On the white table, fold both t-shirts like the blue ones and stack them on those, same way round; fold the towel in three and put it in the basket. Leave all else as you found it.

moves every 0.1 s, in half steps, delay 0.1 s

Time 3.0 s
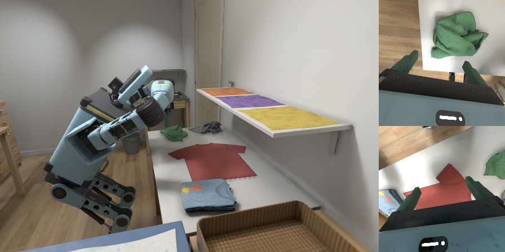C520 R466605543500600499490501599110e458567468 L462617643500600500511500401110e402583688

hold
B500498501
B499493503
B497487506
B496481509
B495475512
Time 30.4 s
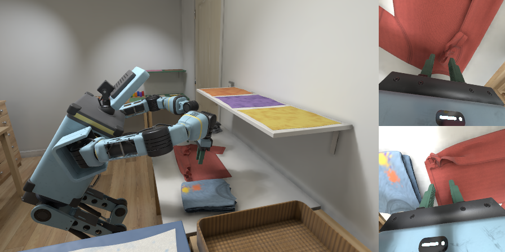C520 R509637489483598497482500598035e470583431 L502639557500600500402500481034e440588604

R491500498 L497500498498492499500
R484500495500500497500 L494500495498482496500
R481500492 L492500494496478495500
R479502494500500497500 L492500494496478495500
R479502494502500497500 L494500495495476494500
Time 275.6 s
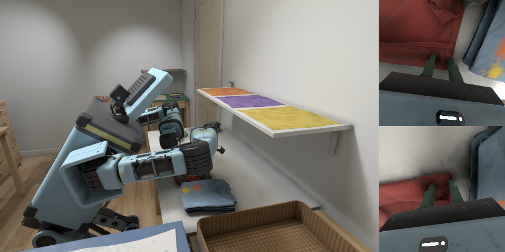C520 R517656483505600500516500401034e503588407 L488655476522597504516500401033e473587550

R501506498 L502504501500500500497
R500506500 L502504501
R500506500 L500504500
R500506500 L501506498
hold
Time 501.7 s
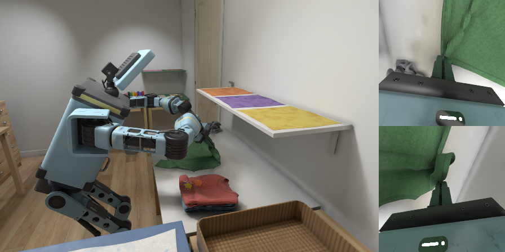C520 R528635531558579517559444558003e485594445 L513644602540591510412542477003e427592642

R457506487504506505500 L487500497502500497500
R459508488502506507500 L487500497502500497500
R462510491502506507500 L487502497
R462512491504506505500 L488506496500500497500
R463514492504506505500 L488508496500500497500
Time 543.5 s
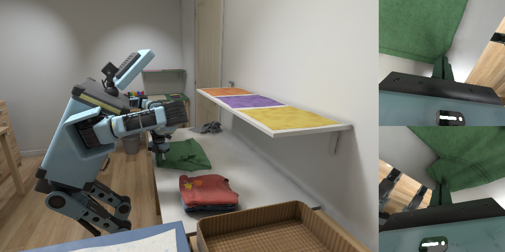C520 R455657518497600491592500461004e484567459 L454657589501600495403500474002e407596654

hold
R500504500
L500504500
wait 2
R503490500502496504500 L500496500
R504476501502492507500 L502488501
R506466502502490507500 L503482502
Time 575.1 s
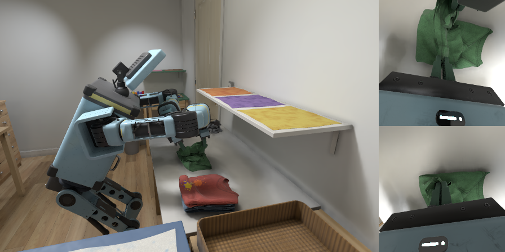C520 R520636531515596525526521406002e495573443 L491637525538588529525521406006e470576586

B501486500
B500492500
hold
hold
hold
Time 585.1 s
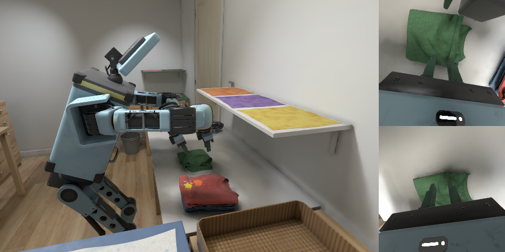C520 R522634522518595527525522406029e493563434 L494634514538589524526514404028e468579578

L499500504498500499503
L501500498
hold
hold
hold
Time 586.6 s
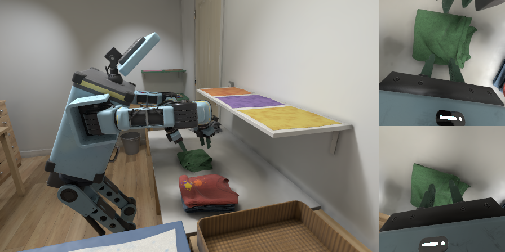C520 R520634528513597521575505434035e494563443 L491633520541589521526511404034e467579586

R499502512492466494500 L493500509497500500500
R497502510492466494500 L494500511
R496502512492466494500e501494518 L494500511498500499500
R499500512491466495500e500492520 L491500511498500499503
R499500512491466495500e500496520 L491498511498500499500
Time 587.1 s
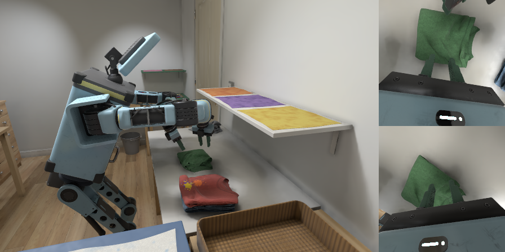C520 R520634531511598517592496462035e495562448 L489633523541589519526509404037e467580590

R497500513494466495503 L494498511498500499500
R496502512494466495500 L491500511
R497500510492466494500 L491500511498500499500
R499500512492466494500 L494500511
R499500512492466494500 L494500511497500500500
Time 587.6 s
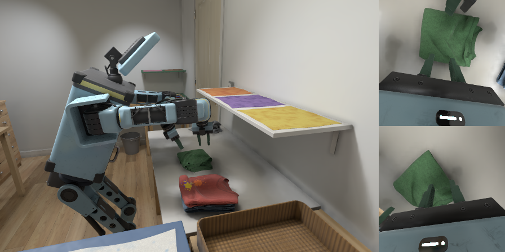C520 R519634534511598514599489494038e495562453 L487633526542589518526507404037e466580594

R496502512491466495500 L494498511
R499502512491466495500 L491498511498500499503
R499502512492466494500 L491500511
R497500510492466494503 L493500512498500499500
R499500512492466494500 L494498511
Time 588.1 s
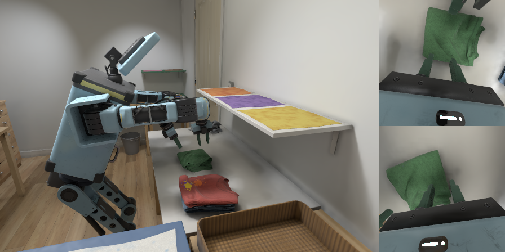C520 R518635537512599510595485528041e494563459 L485632529543589516526505404040e465580598

R499500512492468494500 L494498508498500499500
R498500506495480496500 L496500505
R499500502
hold
hold
hold
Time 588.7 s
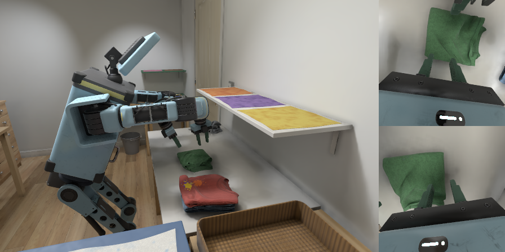C520 R518635539514599508589484543041e494562461 L484632530543589516526504403040e464580599

hold
R499500504497490500500 L499500504e499494507
R498502506494480501500 L499502507497500500500e499494512
R498502509494476501500e497496513 L501504508
R498502509496474499500 L501504508497500500503
R498500509496472499500 L501502508496500499500
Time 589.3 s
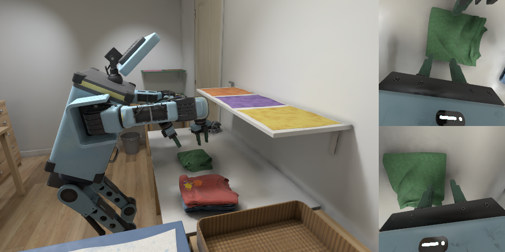C520 R518635541512599507582486556041e494562463 L484633532543589514526503403040e463579602

R497504508493472499503 L501506508
R498500509493470499500 L503504510497500500500
R498502509493468499500 L500504510496500499500
R498504509492468501500 L500504510
R495502509492468501500 L501504511497500500503
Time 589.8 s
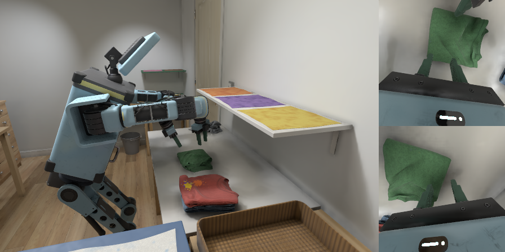C520 R517636543511599504562490578044e493563468 L484634534544589511526499403043e462581606

R497502510493468499500 L503504510496500499500
R497502510493466499503 L503504510496500499500
R497502510493466499500 L501506511497500500500
R497502510493466499504 L501504511497500500500
R498502509493468499500 L500504510496500499500
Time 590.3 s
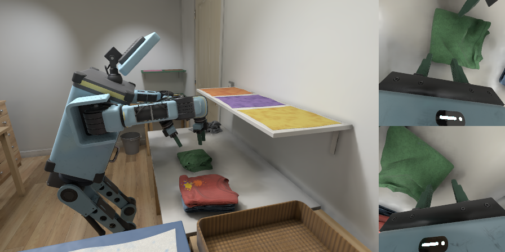C520 R516636546510600500534497594048e492564473 L485635537544589508526496404046e459582611

R498502509493468499500 L500504510496500499503
R497502510493468499500 L501504511497500500500
R498502509493468499500 L503504510497500500500
R498502509493468499500 L501504508496500499500
R498502509493470499503 L500504510
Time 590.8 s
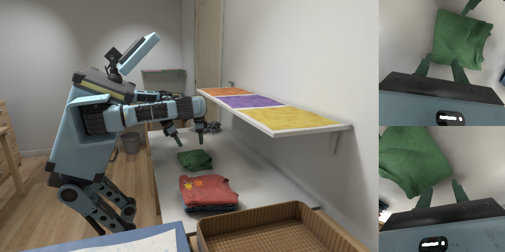C520 R516637548511599496503503600048e491565477 L485636540544590505526493404049e457583615

R498502509493474499500 L501504508497500500500
R498502509493474499500 L501504508497500500503
R499502507493474499500 L501502508496500499500
R499502504496478499500 L501502508
R499502504497488500500
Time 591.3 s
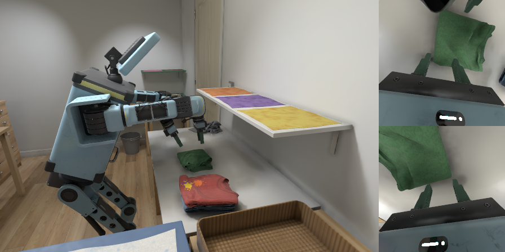C520 R515637550512599493478510597051e489566481 L485637543545589502526489404052e455584619

hold
R500500500
hold
hold
hold
R500508500499498502500 L500510497499498502500
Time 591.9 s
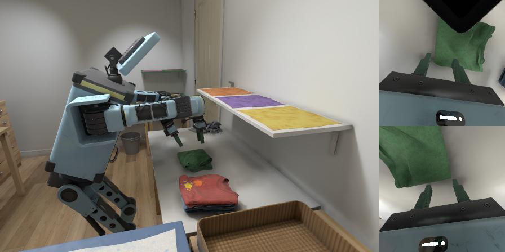C520 R515637551512599492474511596051e489566482 L486637543545589502526489404052e454584619

R499518502496496502500 L501522496495498504500
R499526502496496502500 L501528496495496504500
R500526503496496502500 L502526497495496504500
R499528502495494504500 L499528494494496505500
R499530502493494502500 L500528497494496505500e495514504
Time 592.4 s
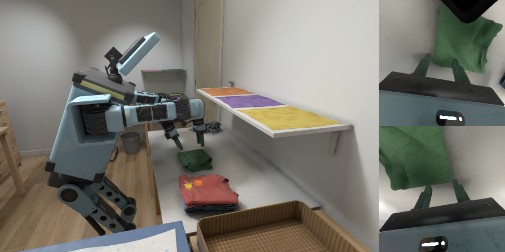C520 R515644551510599489470514594051e488570485 L486644542541591499530486406052e453589619

R499530502493498502500 L501528498494498505500e495512504
R499530502495500504500 L501526498495500504500e494512505
R500528500495500504500 L500526500495500504500
R500528500 L500524500495500504500
R500526500498502503500 L500522500
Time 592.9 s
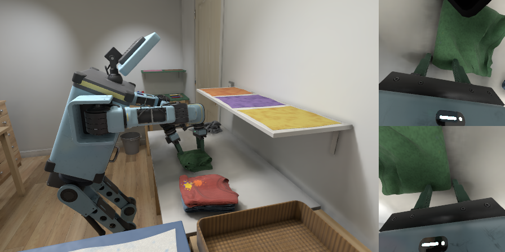C520 R515652551508598484468518593051e485576490 L486652541538593495531482407052e451592620

R500520500498502503500 L500518500496502502500
R500512500 L499512502
L499504502
hold
hold
hold
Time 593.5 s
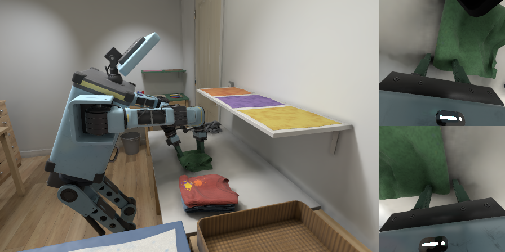C520 R515655551506598483469518593051e484578492 L486654541537593493531481407052e450594621

R501500498500500500497 L501500498500500500496
R502500497 L501500496500500500491
R502500497500500500496
R501500496500500500491 L501500496500500500496
hold
R502500497500500500496 L502502497500500500495
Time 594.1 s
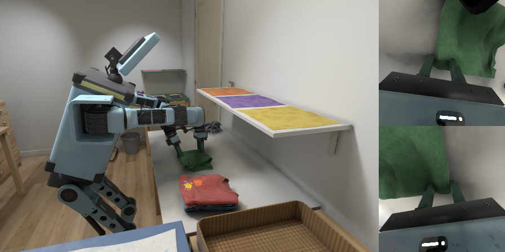C520 R515655550506598483469518593039e484578491 L486654540537593493530480407039e451594620

R501500496
R501500496500500500495 L500500497500500500496
L501500496
R501500498500500500496 L501500496500500500496
R501500496 L502500497
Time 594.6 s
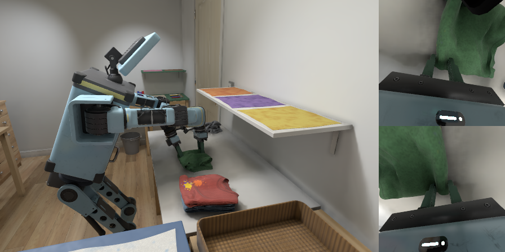C520 R515655550506598483469518593026e485578490 L486654540537593493531480407026e451594619

R501500496500500500496 L502500497500500500495
R502500497
R502500497500500500495 L500500497500500500496
R501500496 L501500496
R501502496500500500496 L502502497500500500495
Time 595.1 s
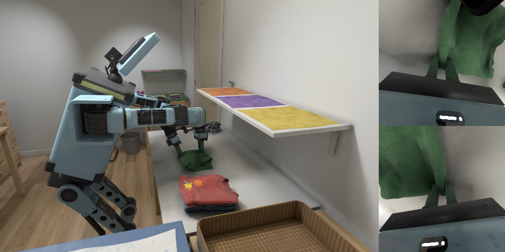C520 R516655549506598483469518593017e485578489 L487654539537593493530480407018e452594618

L502502497
R501502496500500500496 L501500496500500500496
R501500496 L501500496
R502500497500500500495 L501500496500500500495
R502500497499500502495 L501500496500500500495
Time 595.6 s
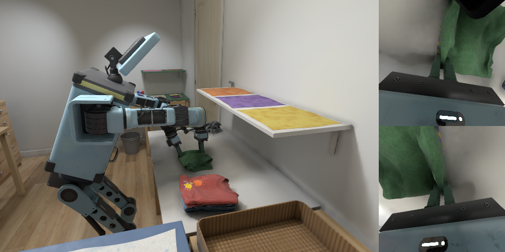C520 R516655548506598483469518593008e486578488 L487654538537593493531480407007e452595617

R502502494 L502502494
R501502496
hold
hold
hold
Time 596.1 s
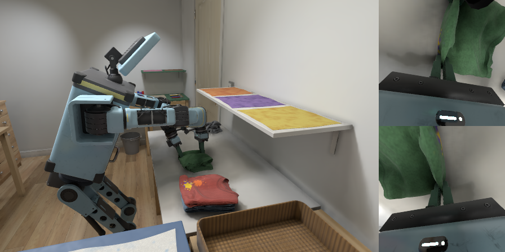C520 R516655547506598482469519593007e486578488 L487654537537593493531480407007e453595617

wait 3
R501492498501500498500 L500492500502498501500
R501482498502500497500 L501484498503498500500
R501474496502500497500 L504478495502500497500e511482493
R501474496502498497500 L504476495502500497500
R501472496502498497500 L502474497504498498500
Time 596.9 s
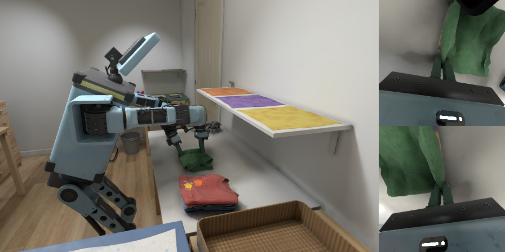C520 R516651546508598484469518593007e488574484 L488650536538592494531482407007e455592615

R501472493502500497500 L502474494504498498500
R502472491504500495500e509472479 L505474491505498496500
R503474490504498495500e508468481 L505474491506500495500
R504474488504498495500e508476476 L503474490505500494500
R504476488504500495500e508482473 L504476488504498495500
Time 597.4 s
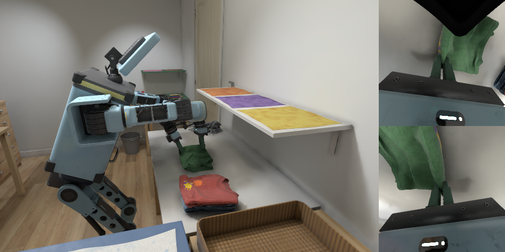C520 R517643544512598487468516593007e490567478 L488643534541591499531485406007e458588611

R504478488505500496500 L504478488504498495500
R503480490 L504482488
R502490494501500498500 L502490491503500500500
hold
hold
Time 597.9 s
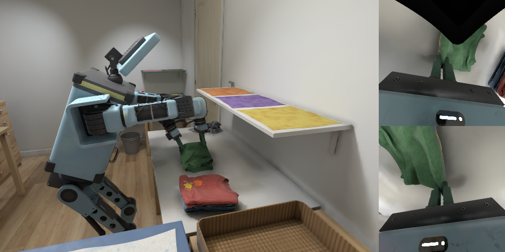C520 R518639541515598490469514594007e492564474 L489639531543590502532487406007e460586608

R500500500
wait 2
R495490494503500500500 L495490494
R491480485504500501500 L490480487503502500500
R489476481504502501500 L488476483504504501500
R488476480504504501500 L487476485506504502500
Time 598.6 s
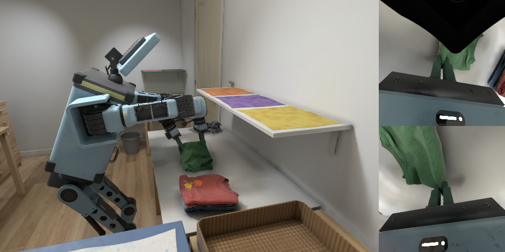C520 R517636539515599492469512594007e493561470 L488636530544590503531488406007e461585605

R488474480506502502500 L487474485504502501500e511480476
R489472481506502502500 L488474483504502501500e511476476
R492472481504502501500 L491472483506504502500
R492472478504502501500 L491472485506504502500
R493470479506504502500 L491470485504504501500
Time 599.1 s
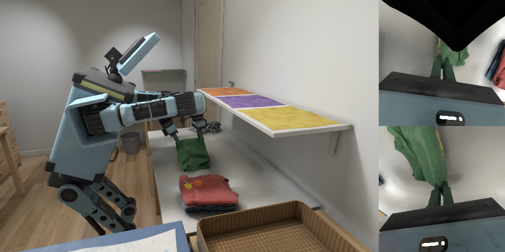C520 R514629534514599497471507596007e493556460 L485629525542590506528493404007e464579599

R493466479506506502500 L492466484506504502500
R493464479506506502500 L492464484508506503500e511458473
R494462478506506502500 L493462482506506502500e510442475
R494460478506506505500 L492462481506506502500e507448475
R496460479506506505500 L492462484508508503500e503448480
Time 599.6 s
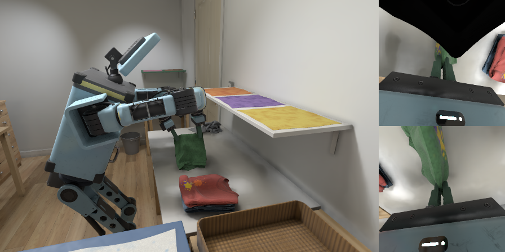C520 R512619528512599502476501597007e493552450 L482619521541591509523499403007e467568592

R498464480506508502500 L494462488508508503500e500444480
R498466480506508502500 L497464490506506502500e499454484
R498470480508510503500 L498470496508510503500
R502472481508514503500 L500474500508514503500
R502476484508516503500 L502476501509516502500
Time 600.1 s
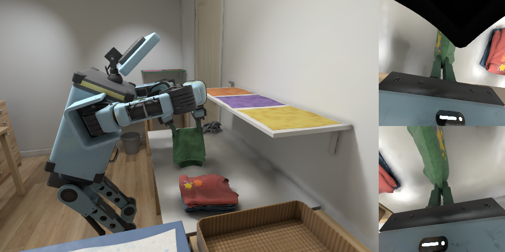C520 R511609522509599508485494599007e492548441 L481609518539591511515506401007e467558589

R502478484509518505500 L504478505509518502500
R505480484509520505500 L505478506509520502500
R507480485509520505500 L505480506510520503500
R507482485509520505500 L507482508509520505500
R507482485509520505500 L507482508509520505500
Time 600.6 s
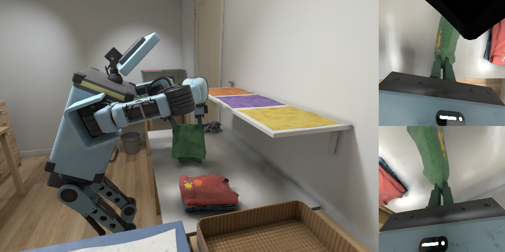C520 R513603518507599514503485599007e490548434 L482603519539591512497514401006e466554591

R505484486509520505500 L508484509509520502500
R504484488508520503500e492490478 L510484510509520502500
R506484489508520503500 L508484509510520503500
R509484492510520503500 L508484509512518501500
R509488492513518500500 L510488510513518500500e494472505
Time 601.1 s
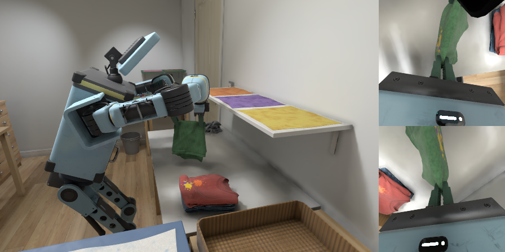C520 R514599515507597521522478595007e488546428 L485599522539591512477522405006e464551593

R508486493514518498500 L513486513512518497500e486456505
R508486493514518498500 L515486514512518497500e488464506
R509486495512516497500 L515486514514518498500
R511484496514516495500 L519486512514518498500
R511490493514518498500 L519490512514516498500
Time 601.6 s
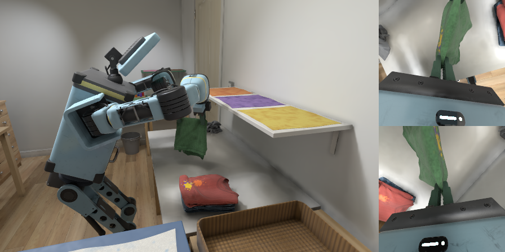C520 R517595513514594531537466587007e486547421 L488595525543589516462534414006e462543594

R511488493514518498500 L520488513514516495500
R509488495512518497500 L519488515514518495500
R508488499512518497500 L519488515512518497500
R508488499514516498500 L519488515512516497500
R508490499514516498500 L519490515514516498500
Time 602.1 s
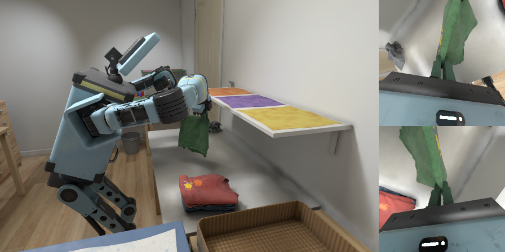C520 R519592512522589540549455574007e484548415 L494592529549585520451545426006e461541596

R507492498512516497500 L517492513514516498500
R503492500511516496500 L517492513511516496500
R502490501512516494500e492492491 L517492513511516493500
R503490502511516493500 L516492515511516493500
R504492501509516492500 L516492515512516491500
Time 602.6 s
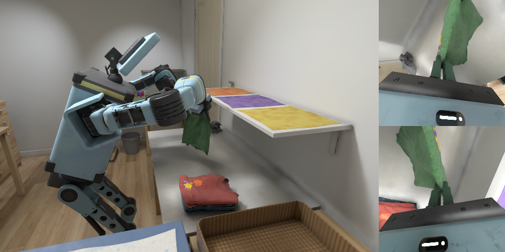C520 R521589512532583546557445560007e482547412 L499589533555581521442555440006e459539599

R503494502509516492500 L516492515510514490500
R502494504509514492500 L515492514509514492500
R504492505509514492500 L516492515509514492500
R504492505509514492500 L516492515509514492500
R502494504509514492500 L515494514509514492500
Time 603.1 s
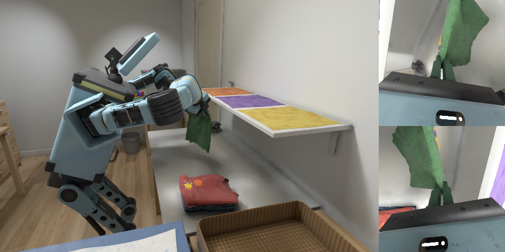C520 R522587513545576547560435547007e481547411 L504587537564574520440565454006e457538603

R501496506507514491500 L513494515508512493500
R501496506506514492500 L513494515508512493500e489492517
R501494506508514493500 L512496514509512492500
R499494507508512493500 L512496514509512492500
R499496507508512493500 L513496513508512493500e497514520
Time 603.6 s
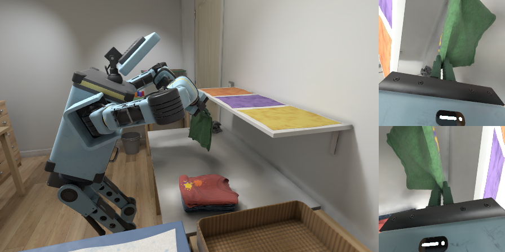C520 R522586514556569546561428534007e482547412 L507586541572567518440573466006e455537608

R501496508508512493500 L512494514506512495500
R499496507506510492500 L510498513506510495500
R499498504504506495500 L507498508
R500500500 L502498501501502498500
hold
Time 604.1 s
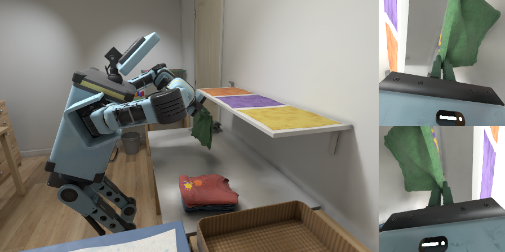C520 R522585516563563544559423525007e483547414 L510585544576563515441577475006e454539611

hold
hold
hold
hold
hold
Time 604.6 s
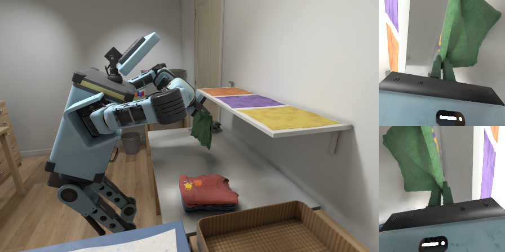C520 R522585516563564544559423525007e483547414 L510585544576563515441577475006e454539611

hold
hold
hold
hold
hold
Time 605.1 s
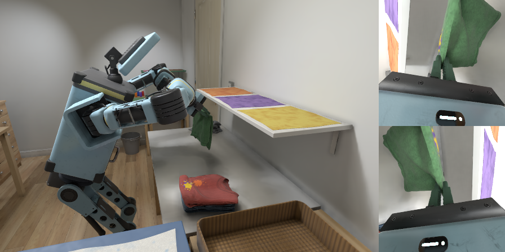C520 R522585516563564544559423525007e483547414 L510585544576563515441577475006e454539611

hold
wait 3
B499498499
B498494496
B496489492
B493484489
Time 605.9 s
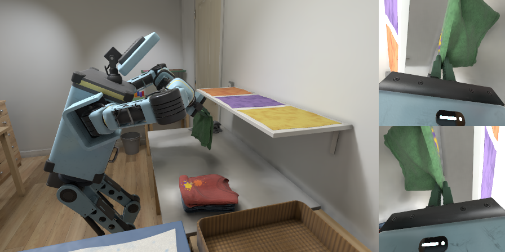C520 R522585512564564543559423525007e481547411 L510585541576563514441577475006e454539608

B491479485
B489475482
B487471480
B486468479
B486466477
